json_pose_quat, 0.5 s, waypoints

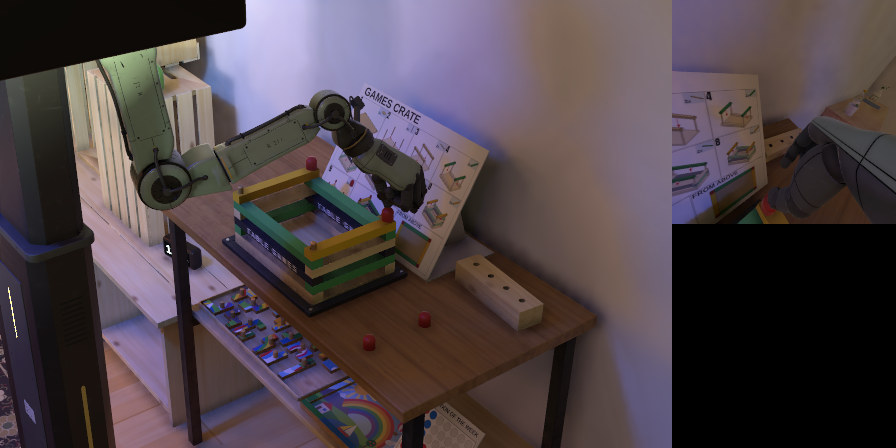R 586 -182 183, 23 13 -97, 48 -88 0, 19, tips 20 29 149, 20 83 150, 8 52 89, -13 48 80. Base. Camera -665 -1613 1289, 52 68 -52, 80 -60 0
{"arm": {"position": [0.586, -0.182, 0.183], "rotation": [0.034, -0.960, -0.247, -0.127], "gripper": 0.019, "thumb": [0.020, 0.029, 0.149], "index": [0.020, 0.083, 0.150], "middle": [0.008, 0.052, 0.089], "ring": [-0.013, 0.048, 0.080]}, "base": [0.000, 0.000, 0.000]}

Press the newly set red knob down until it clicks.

{"arm": {"position": [0.585, -0.183, 0.168], "rotation": [0.030, -0.960, -0.247, -0.130], "gripper": 0.018, "thumb": [0.020, 0.030, 0.149]}, "base": [-0.001, 0.000, 0.000]}
